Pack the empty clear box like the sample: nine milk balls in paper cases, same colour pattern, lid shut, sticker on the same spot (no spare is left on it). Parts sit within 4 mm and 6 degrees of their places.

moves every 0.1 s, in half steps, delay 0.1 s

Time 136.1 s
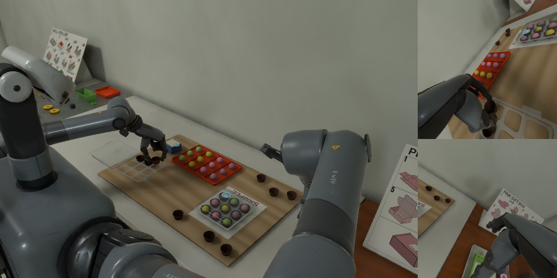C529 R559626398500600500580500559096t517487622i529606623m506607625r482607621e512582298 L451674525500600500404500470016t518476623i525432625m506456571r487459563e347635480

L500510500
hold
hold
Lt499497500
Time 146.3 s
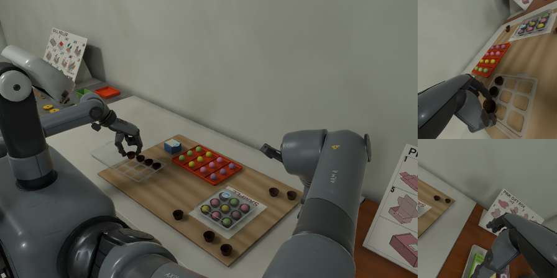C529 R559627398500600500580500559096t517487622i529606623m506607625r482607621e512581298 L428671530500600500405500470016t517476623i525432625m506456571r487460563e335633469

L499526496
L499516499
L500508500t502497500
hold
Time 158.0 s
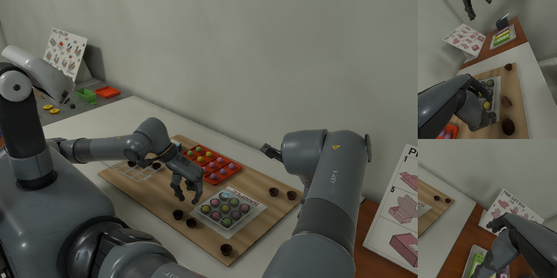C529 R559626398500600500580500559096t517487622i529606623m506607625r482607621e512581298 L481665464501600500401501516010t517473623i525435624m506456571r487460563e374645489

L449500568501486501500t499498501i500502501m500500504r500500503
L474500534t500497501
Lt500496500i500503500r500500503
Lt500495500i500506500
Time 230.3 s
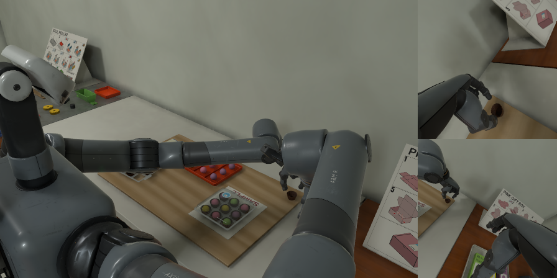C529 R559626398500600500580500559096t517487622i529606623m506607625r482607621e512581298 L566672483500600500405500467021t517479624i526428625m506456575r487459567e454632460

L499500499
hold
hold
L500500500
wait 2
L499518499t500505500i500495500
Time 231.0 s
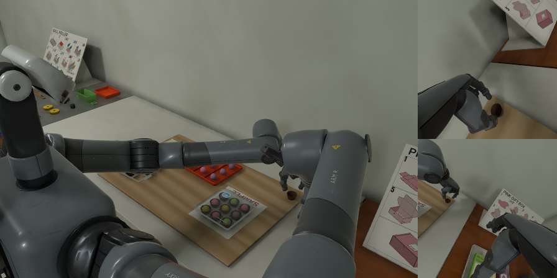C529 R559626398500600500580500559096t517487622i529606623m506607625r482607621e512581298 L566672483500600500405500467021t517479624i526428625m506456575r487459567e454632460

L500534497
L500534497t500505500
L500522500
L499510501
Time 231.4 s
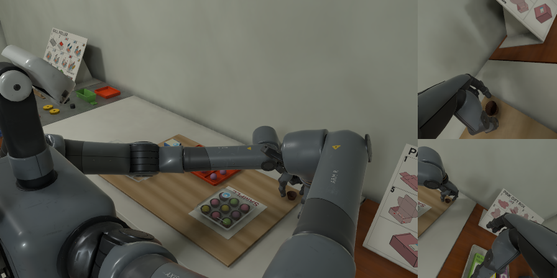C529 R559626398500600500580500559096t517487622i529606623m506607625r482607621e512581298 L566678483500600500405500467029t517485624i526423625m506456575r487459567e454634459

hold
L500500500
hold
hold
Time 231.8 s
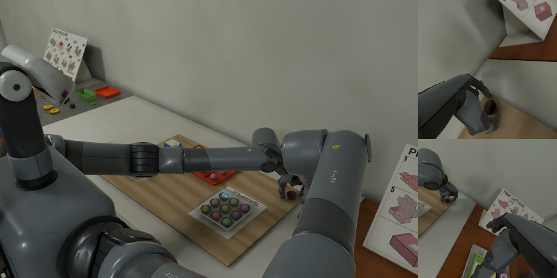C529 R559626398500600500580500559096t517487622i529606623m506607625r482607621e512581298 L566679483500600500406500467029t517485624i526423625m506456575r487459567e454634459

hold
Lt500493500i499506500
hold
Li499506500
Lt500495500i499507500
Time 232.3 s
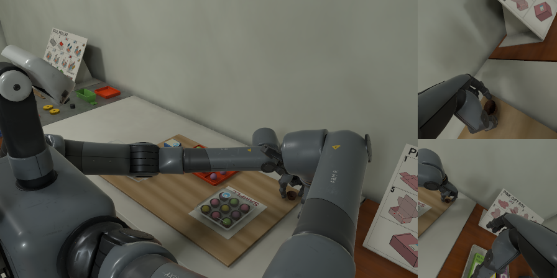C529 R559626398500600500580500559096t517487622i529606623m506607625r482607621e512581298 L566679483500600500405500467019t517478624i526429625m506456575r487459567e454634459

Lt500496500i499507500
Lt500496500i499507500
Lt501499500i500503499
Lt501498500i500503499m500500499r500500499
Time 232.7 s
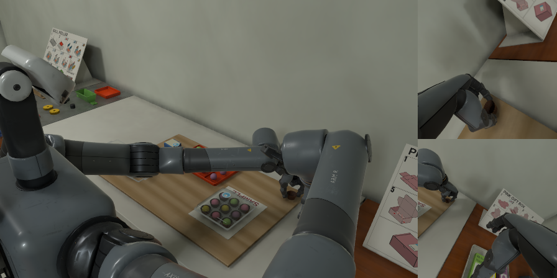C529 R559626398500600500580500559096t517487622i529606623m506607625r482607621e512581298 L566679483500600500405500467015t516477624i525434626m506456575r487459567e454634459

L497492500t501498499m500500498
L494476500r500500498
L484458504t500498499m500500498
L469442508
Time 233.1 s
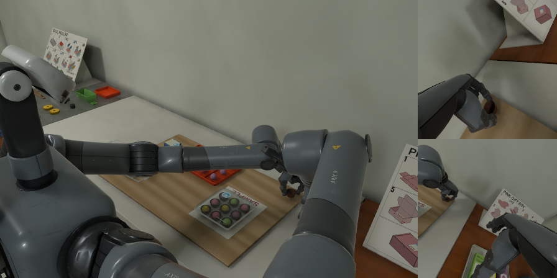C529 R559627398500600500580500559096t517487622i529606623m506607625r482607621e512581298 L564674483500600500405500467015t517477623i525434625m506456573r487459565e452634462

L445446512e447522561
L416466518e425538569
L398486519e412550562
L392496519
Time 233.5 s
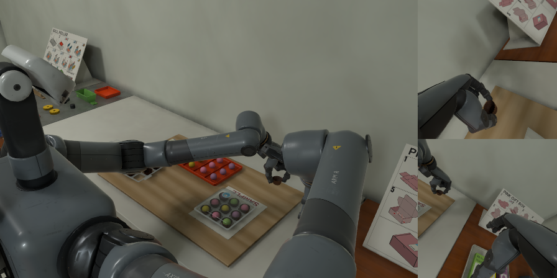C529 R559626398500600500580500559096t517487622i529606623m506607625r482607621e512581298 L548665486501600501406501467015t516477623i525434625m506456572r487459565e437642475

L392500519
L394500521
L394500521
L392502522
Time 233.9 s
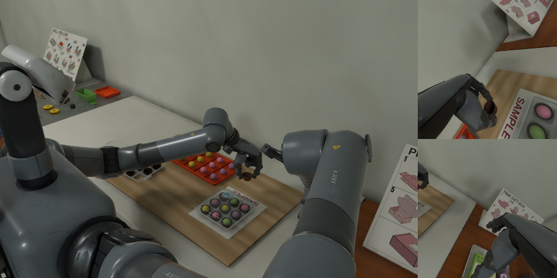C529 R559626398500600500580500559096t517487622i529606623m506607625r482607621e512581298 L521665491501600501406501467015t516477623i525434625m506456572r487459564e417652482

L392502522499502501500
L394502521
L394500521
L394500521
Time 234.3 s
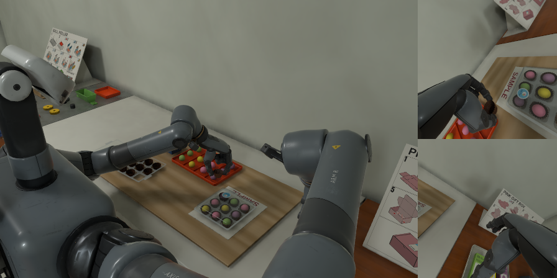C529 R559626398500600500580500559096t517487622i529606623m506607625r482607621e512581298 L501665496501600501405501468015t516477623i525434625m506456572r487459564e396657484

L394500521
L392502522
L392502522
L392500522499502501500
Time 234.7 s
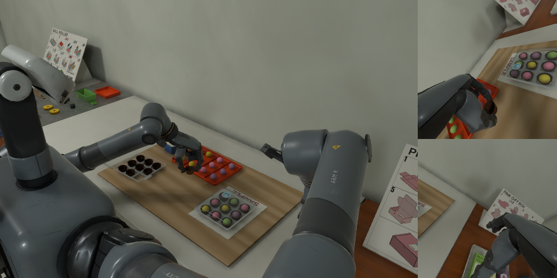C529 R559626398500600500580500559096t517487622i529606623m506607625r482607621e512581298 L478666500501600501405501468015t516477623i525434625m506456572r487459564e374658481

L392500522
L392500522
L394504521
L394510521
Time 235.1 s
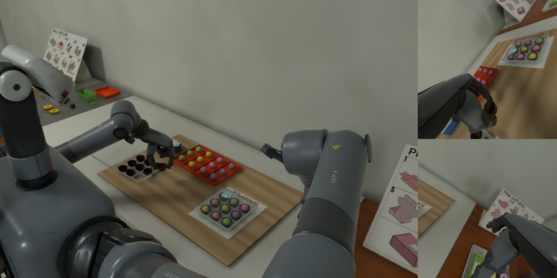C529 R559626398500600500580500559096t517487622i529606623m506607625r482607621e512581298 L454666505501600501405501469015t516477623i525434625m506456572r487459565e354657472

L407514519499500501500
L431518515
L456518510
L477512506499500501500
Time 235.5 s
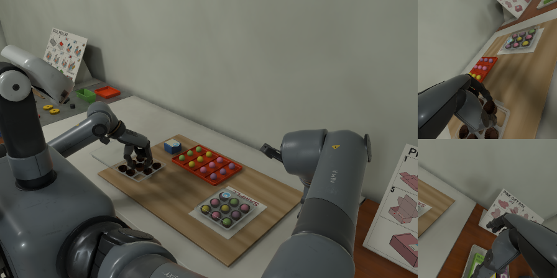C529 R559626398500600500580500559096t517487622i529606623m506607625r482607621e512581298 L439669508500600500405500469015t516477623i525434625m506456572r487459565e344657461

L492506503
hold
hold
hold
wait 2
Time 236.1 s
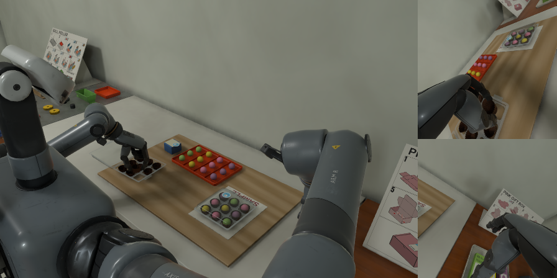C529 R559626398500600500580500559096t517487622i529606623m506607625r482607621e512581298 L438670508500600500405500469015t516477623i525434625m506456572r487459565e343657461

L501514499
L503526500
L503524500
L500518500
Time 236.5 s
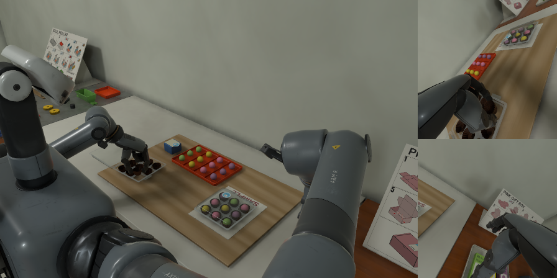C529 R559626398500600500580500559096t517487622i529606623m506607625r482607621e512581298 L438674508500600500405500469015t516477623i525434625m506456572r487459564e343658459

hold
L500502500
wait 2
Lt500499500i500501500
Lt500501500i500501500
Li500499500
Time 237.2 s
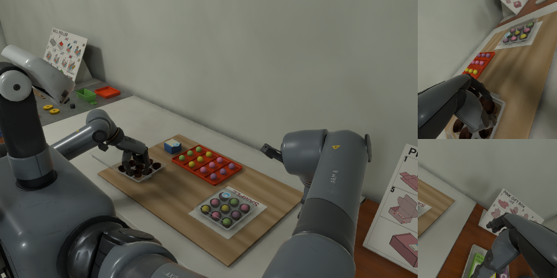C529 R559626398500600500580500559096t517487622i529606623m506607625r482607621e512581298 L438675508500600500405500469016t516477623i525434625m506456572r487459564e343658459

Lt500502500i500498500
Lt500502500i500497500
Lt500503500i500497500
Lt500501500i500495500m500500501r500500501
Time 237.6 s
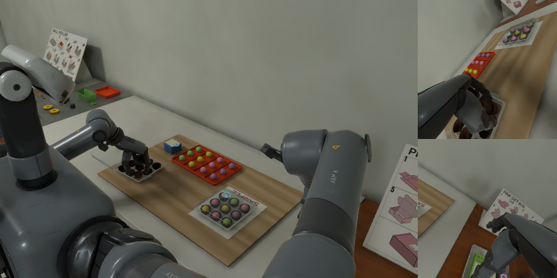C529 R559626398500600500580500559096t517487622i529606623m506607625r482607621e512581298 L438675508500600500405500469020t516480623i525431625m506456572r487459564e343658459

Lt500499500m500500502r500500502
hold
Li500500499m500500502
L503492500
L508476503
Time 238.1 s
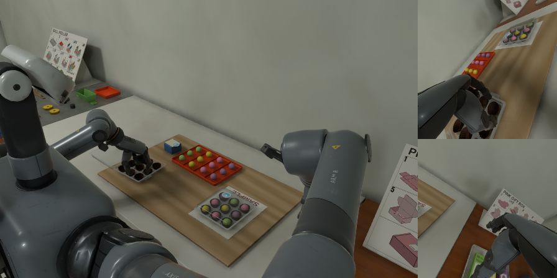C529 R559626398500600500580500559096t517487622i529606623m506607625r482607621e512581298 L438674508500600500405500469020t516479623i526428625m506456575r487459566e343658459

L521462510
L541458519
L565466529
L586482536e572492567
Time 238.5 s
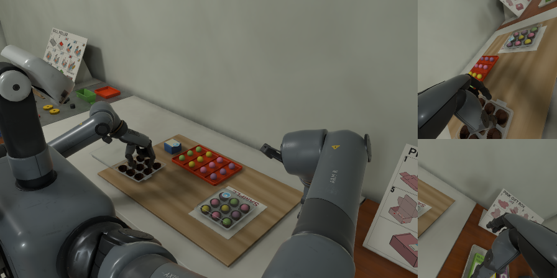C529 R559626398500600500580500559096t517487622i529606623m506607625r482607621e512581298 L445667511500600500405500469020t516479623i526428624m506456575r487459566e351655470

L596494540
L599500540
L597504539501498499500
L596510540
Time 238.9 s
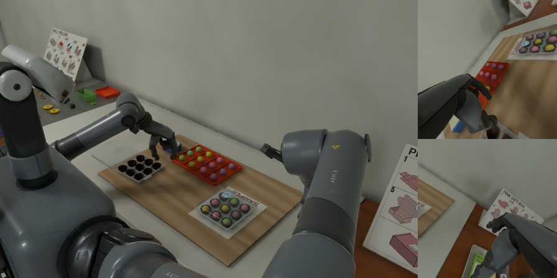C529 R559626398500600500580500559096t517487622i529606623m506607625r482607621e512581298 L466666520499600499405499469020t516479623i526428624m506456575r487459566e369653483

L585518534
L564524524
L540522514
L521514507501498499500
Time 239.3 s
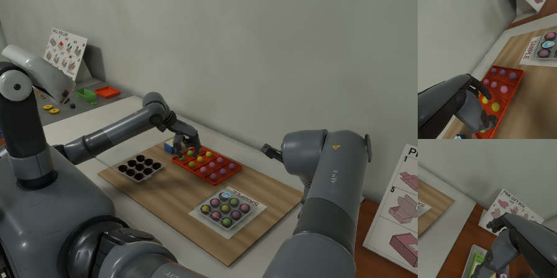C529 R559627398500600500580500559096t517487622i529606623m506607625r482607621e512581298 L482669526499600499405499468020t516479623i526428624m506456575r487459566e382652486

L507506504501498499500
hold
hold
hold
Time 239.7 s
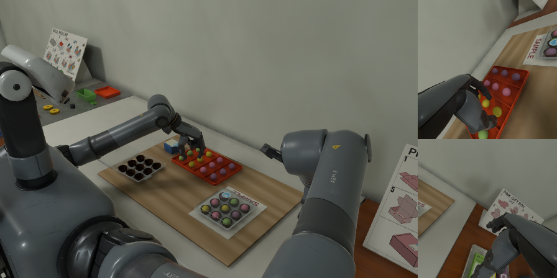C529 R559626398500600500580500559096t517487622i529606623m506607625r482607621e512581298 L484670527500600500405500467020t516479623i526428624m506456575r487459566e383653486

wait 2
L499520499t501497500i500503500
L497538497
L497536497t501500500i500499500
L499522499t500499500i500500501m500500499r500500499
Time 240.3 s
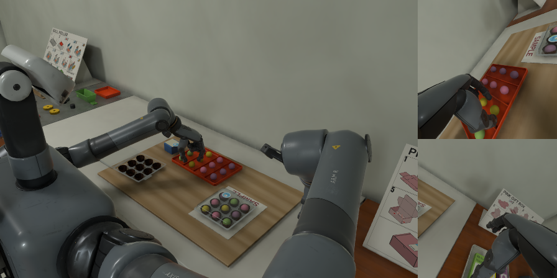C529 R559626398500600500580500559096t517487622i529606623m506607625r482607621e512581298 L483676527500600500405500468017t517477623i526431624m506456575r487459566e382655485

L500510500i500501500m500499500r500500501
L500508500i500501500m500500499r500501500
Lt500498500i500502500m500500499r500500499
Lm500500498r500500498
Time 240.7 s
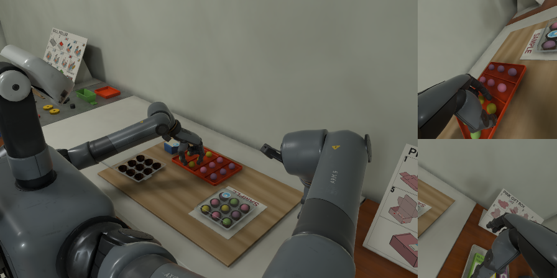C529 R559626397500600500580500559096t517487622i529606623m506607625r482607621e512581298 L483677527500600500405500468017t517477623i526431625m506456574r487460566e382655485

Li500501500m500500498
Lt500497500r500500499
Lt500498500i500503500m500500502r500500502
Lt500495500i500505500
hold
Lt500495500i499505500
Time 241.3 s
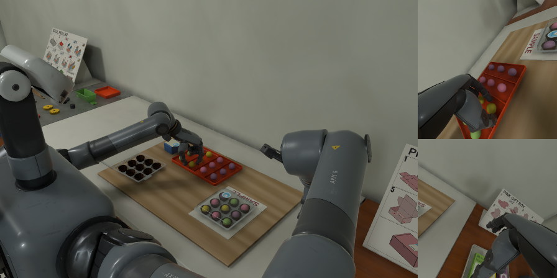C529 R559626397500600500580500559096t517487622i529606623m506607625r482607621e512581298 L483677527500600500405500468014t517476624i525436625m506456575r487460567e382655485

Lt500494500i499505500
Lt500494500i499505500
Lt500495500i499505500
Lt501497499i500503499r500500499
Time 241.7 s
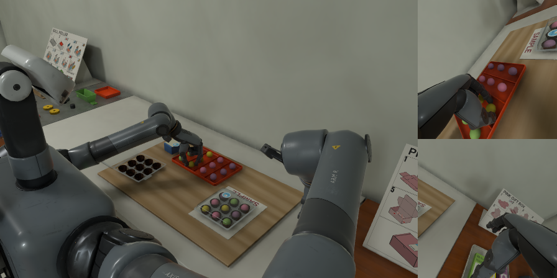C529 R559626398500600500580500559096t517487622i529606623m506607625r482607621e512581298 L484677527500600500405500468008t516473624i525440626m506456575r487460567e382655485

L497500500m500500498r500500498
L494486503m500500497r500500497
L487468504
L470452507
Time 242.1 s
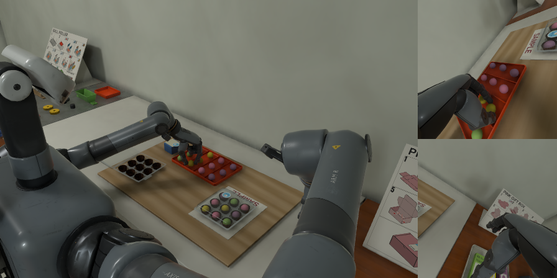C529 R559626398500600500580500559096t517487622i529606623m506607625r482607621e512581298 L482674527500600500405500468008t517472624i525439625m506456572r487460564e381654485

L449448511
L422464518
L402484524500502500500
L394496523
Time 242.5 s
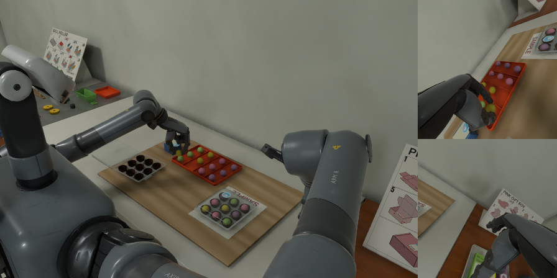C529 R559626398500600500580500559096t517487622i529606623m506607625r482607621e512581298 L466667531500600501405500468008t517472624i525439625m506456572r487460564e369651484

L394500523
L394504523499502501500
L398510522
L419514518e461506469
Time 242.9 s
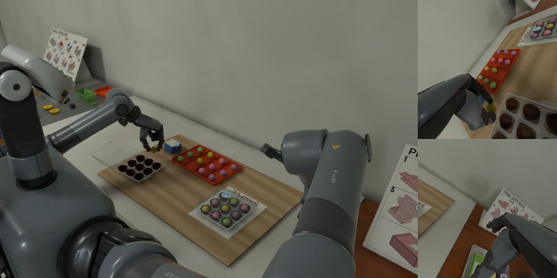C529 R559626398500600500580500559096t517487622i529606623m506607625r482607621e512581298 L443668536500600500405500469008t517472624i525439625m506456572r487460564e354650477

L443518514
L469514508
L486508503500502500500
L496502501
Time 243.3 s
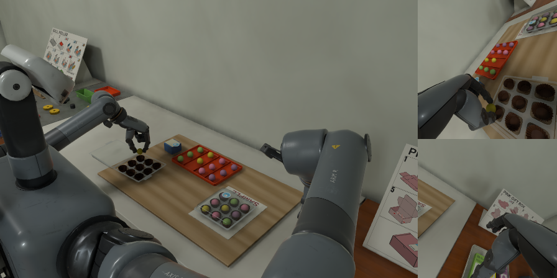C529 R559626398500600500580500559096t517487622i529606623m506607625r482607621e512581298 L435670538501600500405501470008t517472624i525439625m506456572r487460564e351651473

L499500501499500501500
L500500500
hold
hold
hold
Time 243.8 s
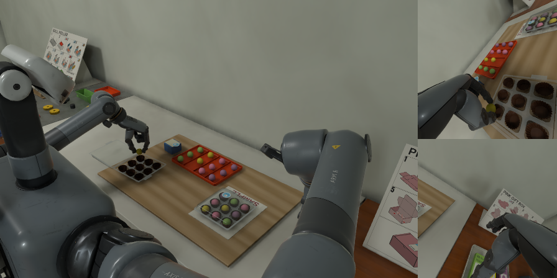C529 R559626398500600500580500559096t517487622i529606623m506607625r482607621e512581298 L435671538500600500405500470008t517472624i525439625m506456572r487460564e351651474

L501512499
L503524497
L503524497
L501516499
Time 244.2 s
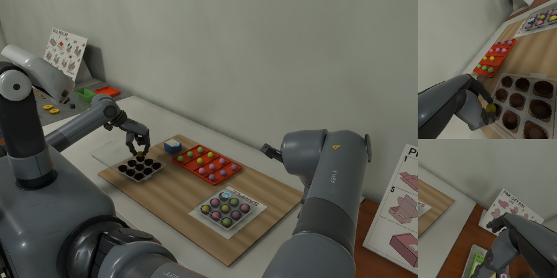C529 R559626398500600500580500559096t517487622i529606623m506607625r482607621e512581298 L435674538500600500405500470008t517472624i525439625m506456572r487460564e351652473

hold
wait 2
Lt500499500i500501500
Lt499500500i500501500
Lt500501500i500499500
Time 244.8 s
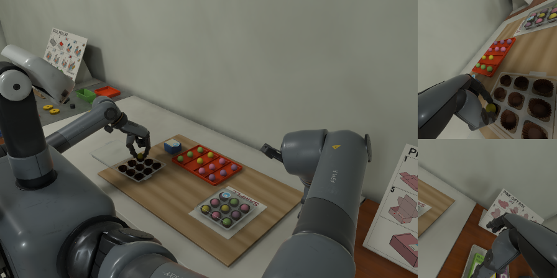C529 R559626398500600500580500559096t517487622i529606623m506607625r482607621e512581298 L435675538500600500405500470009t517473624i525439625m506456572r487460564e351653472

Lt500502500i500498500
Lt500503500i500497500
Lt501504500i501493500m500500501r500500501
Li501493500m500500502r500500502
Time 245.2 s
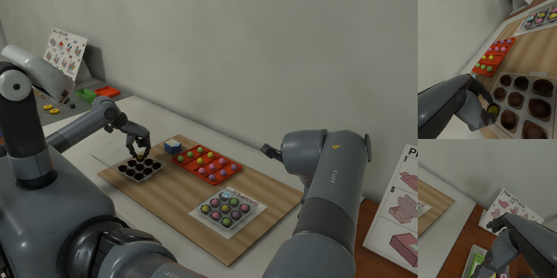C529 R559626398500600500580500559096t517487622i529606623m506607625r482607621e512581298 L435675538500600500405500470012t516475624i525437625m506456572r487460564e351653472

Lt500501500
Li500498500m500500502r500500502
hold
L501492499
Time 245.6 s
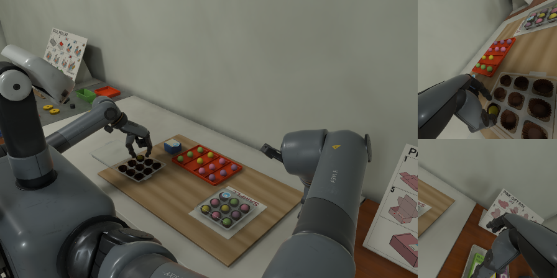C529 R559626398500600500580500559096t517487622i529606623m506607625r482607621e512581298 L435675538500600500405500470017t517477624i526431625m506456574r487460566e351653472

L507476499
L524462493
L544456485
L568464478
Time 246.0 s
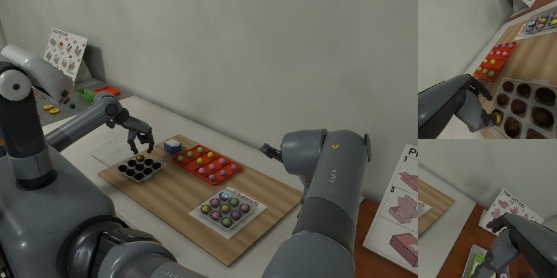C529 R559626398500600500580500559096t517487622i529606623m506607625r482607621e512581298 L440668536500600500405500470017t516477624i526431625m506456575r487460567e353651476

L589480471501498499500
L599494467
L602498467
L602500467
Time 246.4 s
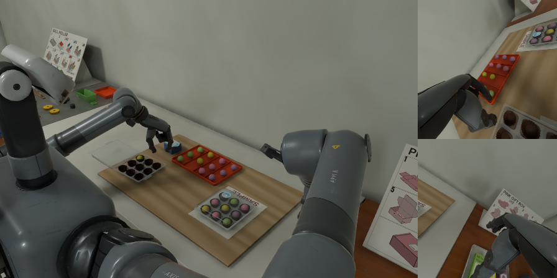C529 R559626398500600500580500559096t517487622i529606623m506607625r482607621e512581298 L461665529500600500405500469017t516477624i526431625m506456575r487460567e365651483

L603500465
L603504465500498500500
L601510465
L586516471
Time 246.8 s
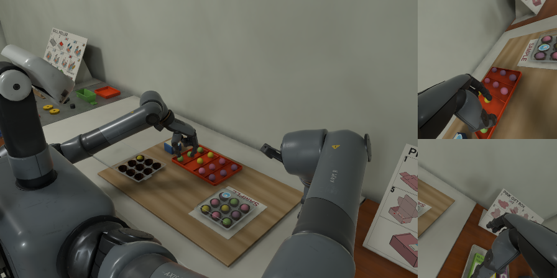C529 R559626398500600500580500559096t517487622i529606623m506607625r482607621e512581298 L484667521499600500405499468017t516477624i526431625m506456575r487460567e382652487

L564520479
L540520486
L518514493501498499500
L506506497
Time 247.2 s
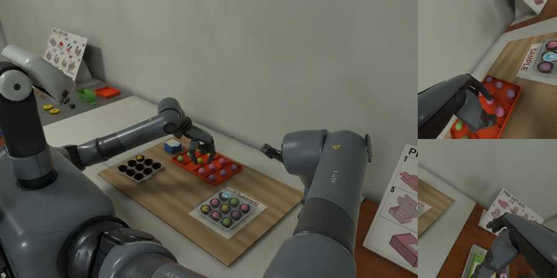C529 R559626398500600500580500559096t517487622i529606623m506607625r482607621e512581298 L494670518500600500405500468017t516477624i526431625m506456575r487460567e390653487

hold
L500500500
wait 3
L496512496t500499500i500501500
L492524491
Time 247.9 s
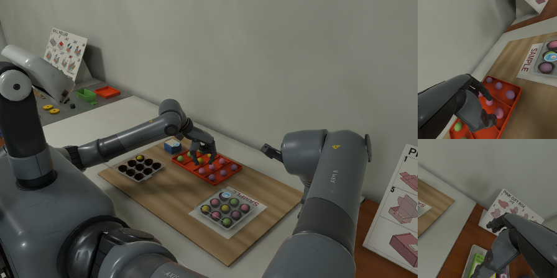C529 R559626398500600500580500559096t517487622i529606623m506607625r482607621e512581298 L494671518500600500406500467017t516477624i526431625m506456575r487460567e389654486

L493526493
L496524499t500499500
L499518499
L500514500
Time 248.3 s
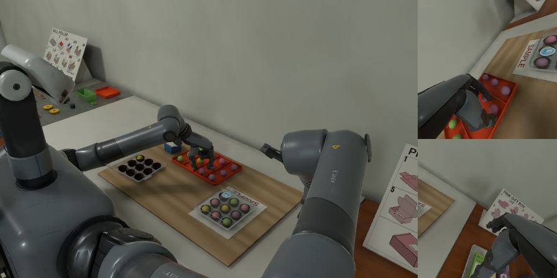C529 R559626398500600500580500559096t517487622i529606623m506607625r482607621e512581298 L493676517500600500406500467016t517476624i525432625m506456575r487460567e387656485

hold
hold
hold
hold
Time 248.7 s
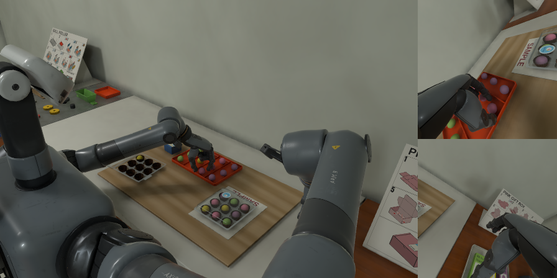C529 R559626397500600500580500559096t517487622i529606623m506607625r482607621e512581298 L493677517500600500406500467016t516476624i525432625m506456575r487460567e387656485

Lt501499500
hold
Lt501494500i500506500
hold
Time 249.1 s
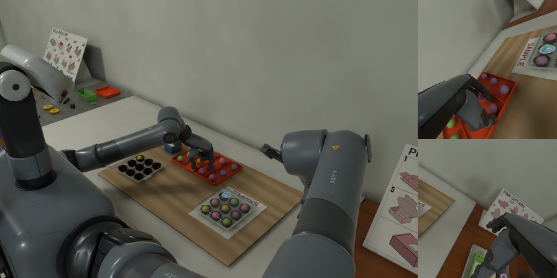C529 R559626397500600500580500559096t517487622i529606623m506607625r482607621e512581298 L493677517500600500406500467016t516476624i525432625m506456575r487460567e387656485

Lt500494500i499507500
Lt500493499i499507499
Lt500492499i500502499
hold
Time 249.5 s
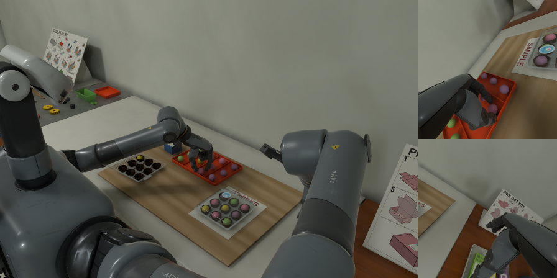C529 R559626397500600500580500559096t517487622i529606623m506607625r482607621e512581298 L493677517500600500406500467009t516473624i525440625m506456575r487460567e387656485

Lt501497499i500501500
Lt501497499i500504499m500500499r500500499
L499502501t501496499m500500498r500500498
L496488501i500503499m500500497r500500497
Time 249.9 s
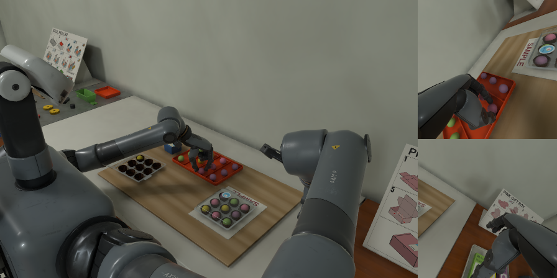C529 R559626397500600500580500559096t517487622i529606623m506607625r482607621e512581298 L493677517500600500406500467008t516472624i525441625m506456574r487460566e387656485

L486470506i500502500
L472452508
L452454514i500501500
L431468521500502500500i500500501m500500503r500500503
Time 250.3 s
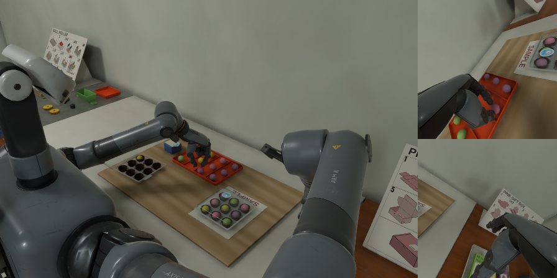C529 R559626398500600500580500559096t517487622i529606623m506607625r482607621e512581298 L488669518500600500405500467002t517468623i524443624m506456572r487460564e383653486

L431486521t500497501i500503501
L460496511i500504500m500500503
Lt500496500i500506499
Lt500494500i500505500
